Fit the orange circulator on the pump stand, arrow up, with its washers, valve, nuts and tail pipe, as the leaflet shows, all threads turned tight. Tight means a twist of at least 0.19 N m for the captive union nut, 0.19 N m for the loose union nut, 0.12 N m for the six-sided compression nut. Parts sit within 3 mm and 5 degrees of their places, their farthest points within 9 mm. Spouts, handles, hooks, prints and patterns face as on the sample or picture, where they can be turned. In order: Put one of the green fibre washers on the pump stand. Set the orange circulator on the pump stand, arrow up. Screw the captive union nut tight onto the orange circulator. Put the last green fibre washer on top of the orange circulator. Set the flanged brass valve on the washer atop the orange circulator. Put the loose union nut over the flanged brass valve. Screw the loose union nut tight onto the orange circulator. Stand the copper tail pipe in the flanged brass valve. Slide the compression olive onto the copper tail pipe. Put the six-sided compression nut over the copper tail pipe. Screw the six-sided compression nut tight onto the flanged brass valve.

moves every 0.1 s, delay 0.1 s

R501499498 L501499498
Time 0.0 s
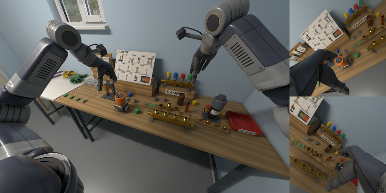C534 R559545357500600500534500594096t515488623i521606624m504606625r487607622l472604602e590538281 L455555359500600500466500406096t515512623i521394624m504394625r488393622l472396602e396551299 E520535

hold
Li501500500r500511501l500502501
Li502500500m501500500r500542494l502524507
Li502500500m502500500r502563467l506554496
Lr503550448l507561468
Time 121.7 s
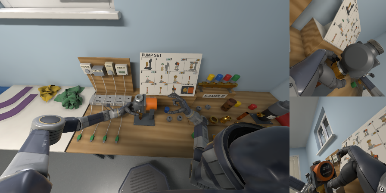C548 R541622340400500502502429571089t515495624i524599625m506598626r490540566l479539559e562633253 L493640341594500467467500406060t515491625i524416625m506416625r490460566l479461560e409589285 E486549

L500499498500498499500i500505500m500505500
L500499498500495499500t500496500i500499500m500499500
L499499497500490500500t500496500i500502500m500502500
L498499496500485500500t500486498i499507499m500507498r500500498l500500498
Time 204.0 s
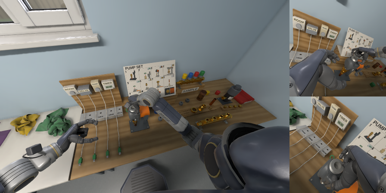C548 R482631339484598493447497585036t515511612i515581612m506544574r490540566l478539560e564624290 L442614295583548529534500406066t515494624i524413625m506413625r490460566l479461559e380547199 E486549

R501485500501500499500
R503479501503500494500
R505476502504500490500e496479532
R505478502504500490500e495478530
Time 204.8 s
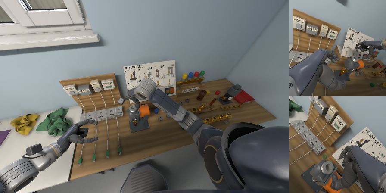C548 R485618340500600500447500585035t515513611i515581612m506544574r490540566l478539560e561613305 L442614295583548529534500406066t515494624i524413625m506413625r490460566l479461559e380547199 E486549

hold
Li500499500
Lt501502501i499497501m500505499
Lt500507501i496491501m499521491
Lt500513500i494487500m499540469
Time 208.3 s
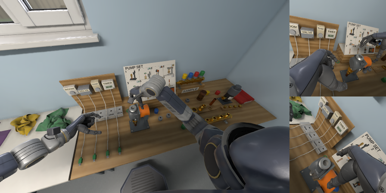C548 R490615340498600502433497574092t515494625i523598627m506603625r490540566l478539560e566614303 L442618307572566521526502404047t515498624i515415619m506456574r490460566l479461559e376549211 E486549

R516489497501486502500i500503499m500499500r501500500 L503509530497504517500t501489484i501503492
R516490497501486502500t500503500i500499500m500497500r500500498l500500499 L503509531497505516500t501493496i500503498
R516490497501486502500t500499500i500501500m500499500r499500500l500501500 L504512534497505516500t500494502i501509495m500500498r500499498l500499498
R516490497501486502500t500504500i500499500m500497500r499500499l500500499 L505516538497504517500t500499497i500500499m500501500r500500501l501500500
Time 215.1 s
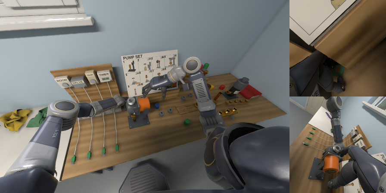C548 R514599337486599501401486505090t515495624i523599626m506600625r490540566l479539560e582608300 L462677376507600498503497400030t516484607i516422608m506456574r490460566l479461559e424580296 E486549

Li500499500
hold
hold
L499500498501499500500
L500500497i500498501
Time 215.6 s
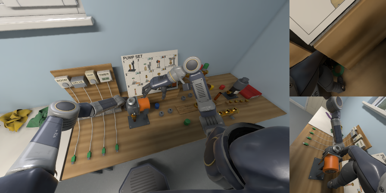C548 R514599337486599501401486505090t515495624i523599626m506600625r490540566l479539560e582608300 L462677376507600498504498400030t516484607i516422607m506456574r490460566l479461560e424581296 E486549

L500500497501500500500
Ll501500499
hold
Lt500501500
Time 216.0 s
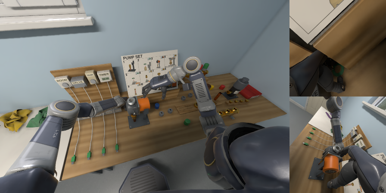C548 R514599337486599501401486505090t515495624i523599626m506600625r490540566l479539560e582608300 L462677376507600499504499400030t516484607i516421607m506456574r490460566l479461560e424580296 E486549

Lt500497500i500504501
Lt501495499i501505500
Ll499500500
Lt501496500i501505500
L499500498t500497500i500505500
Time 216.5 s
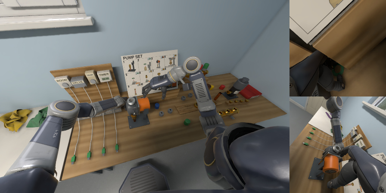C548 R514599337486599501401486505090t515495624i523599626m506600625r490540566l479539560e582608300 L463677375507600499504499400024t517480606i517426607m506456574r490460566l479461559e424580296 E486549

Lt500501500i500501500
Lt499499499i500503499m500500498r500500498l500500498
Li500502499m500500497r500500497
Lt500497499i500503499m500500497l501500497
Lm500500497r500500497
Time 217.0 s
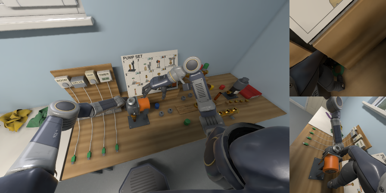C548 R514599337486599501401486505090t515495624i523599626m506600625r490540566l479539560e582608300 L462677376507600499504499400024t516480606i517427607m506456572r490460564l478461558e424580296 E486549

Lm500500497r500500497l501499498
Lm500500497l500499498
hold
Lm500500498r499499498l500499498
hold
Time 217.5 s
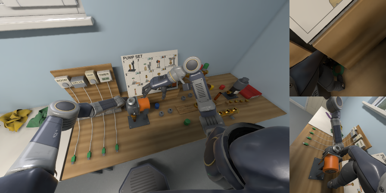C548 R514599337486599501401486505090t515495624i523599626m506600625r490540566l479539560e582608300 L462677376507600499504499400024t517480606i517427607m506456568r490460560l479459554e424580296 E486549

hold
Le498508497
Le495515493
Lr500499500e494519491
Le496520490
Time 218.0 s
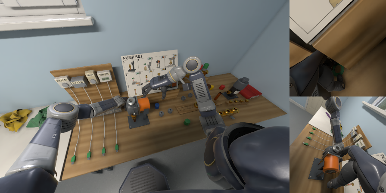C548 R514599337486599501401486505090t515495624i523599626m506600625r490540566l479539560e582608300 L462677375507600499504499400023t517480606i517427607m506456567r490459559l479459553e422583294 E486549

Le497520490
Le499520490
Le500521489
Le502520489
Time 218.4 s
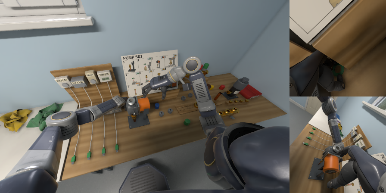C548 R514599337486599501401486505090t515495624i523599626m506600625r490540566l479539560e582608300 L462677375507600499504499400023t517480606i516427607m506456567r490458559l479459553e420592290 E486549

Le504519490
Le506518490
Le507518490
L500498499e507515492
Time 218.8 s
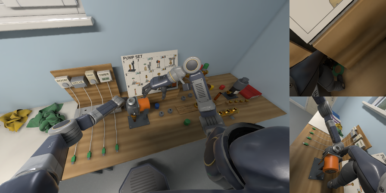C548 R514599337486599501401486505090t515495624i523599626m506600625r490540566l479539560e582608300 L462677375507600499504499400023t517480606i516427607m506456567r490458559l479459553e421600285 E486549

L499495499e503507497
L499491499499500499500
L499488499t499498500i501503500
L499488499l500501501
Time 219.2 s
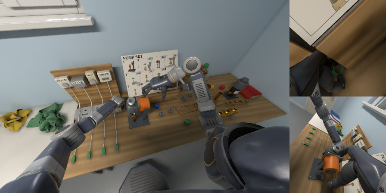C548 R514599337486599501401486505090t515495624i523599626m506600625r490540566l479539560e582608300 L462676375507600498504498400023t517480606i516427607m506456567r490458559l479459553e422603283 E486549

L499488499500500500500m500500501r500500501
L498488499
L495487498t500498499
L490483496499500500500
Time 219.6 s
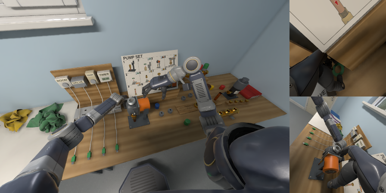C548 R514599337486599501401486505090t515495624i523599626m506600625r490540566l479539560e582608300 L462671376507600498504497400023t516480607i517427608m506456567r490458560l478460554e421602283 E486549

L482476492
L476469488
L474464484e472493486
L478460482500501500500e473490487
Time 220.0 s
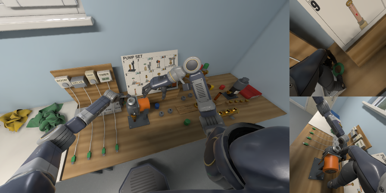C548 R514599337486599501401486505090t515495624i523599626m506600625r490540566l479539560e582608300 L453659372507600497504497400023t516480607i517427608m506456568r490458560l478460554e409600277 E486549

L487457481500501501500e477490489
L495456479500502501500i500503499e482489492
L501455479500502502500e485487495
L504455478501502502500m500500499e487486498
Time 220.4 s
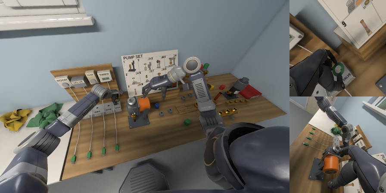C548 R514599337486599501401486505090t515495624i523599626m506600625r490540566l479539560e582608300 L448642365506600498502498400023t516480607i517427608m506456568r490458560l478460554e402597273 E486549

L505455478500502502500t500497499r500500499e489485500
L505455478500502501500l500500499e490482502
L505455478500502501500
L507456478500502502500
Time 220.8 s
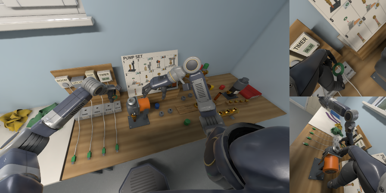C548 R514599337486599501401486505090t515495624i523599626m506600625r490540566l479539560e582608300 L450623356504600499500499400023t516480606i517427608m506456567r490459559l478460554e396590272 E486549

L515460477500503502500
L524467476
L533478476500501501500e509486517
L537489479e512489518
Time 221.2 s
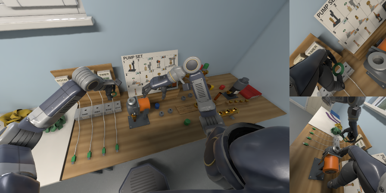C548 R514599337486599501401486505090t515495624i523599626m506600625r490540566l479539560e582608300 L456605346501600500496500400023t516480606i517427608m506456567r490459559l478460553e395583276 E486549

L533498484t500498499
L524502490
L511502495
L502500498500501500500r500500501l501500501
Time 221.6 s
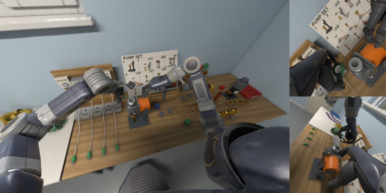C548 R514599337486599501401486505090t515495624i523599626m506600625r490540566l479539560e582608300 L469603339500600500496500400023t516480606i517427608m506456567r490459559l478460553e401580283 E486549

Lm500500501
hold
R496501498 L503500498
R488505499 L511503498501500498500
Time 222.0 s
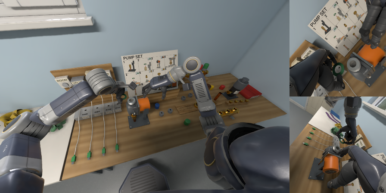C548 R514599337486599501401486505090t515495624i523599626m506600625r490540566l479539560e582608300 L470603339500600500495500400023t516480606i517427608m506456567r490459560l479460554e401581283 E486549

R480508499 L519506499503500498500
R476510500 L521507499503500498500
R476510500 L519507498502500498500
R480508499 L513508498502500498500
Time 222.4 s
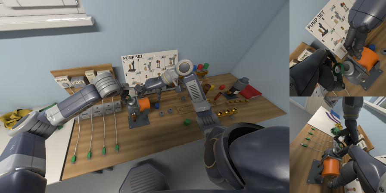C548 R505603337486599500401486505090t515495624i523599626m506600625r490540566l479539560e577610302 L478606339503600503495503400023t516480606i517427608m506456568r490459560l479460554e406583286 E486549

R485506499501500499500 L507509498
R490504499 L503508498e500502499
R493503498 L500506499
hold
